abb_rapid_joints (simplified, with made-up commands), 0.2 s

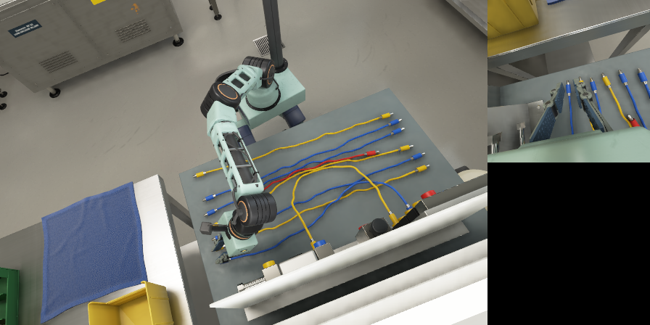R joints -131 -53 -119 51 -77 96 88, 567 -408 86, -8 -52 -85, -99 13 2, 24. Torso joints 90. Camera 803 -270 934, -47 5 -88, 45 87 -19
MoveAbsJ [-131.1,-52.8,-118.5,51.0,-76.7,95.9,88.4], v10, fine, tool0;
g_MoveTo 24.4;
Set_torso [90.3];

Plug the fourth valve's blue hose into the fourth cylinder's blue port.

MoveAbsJ [-131.7,-53.7,-119.1,50.4,-77.6,95.1,89.0], v60, fine, tool0;
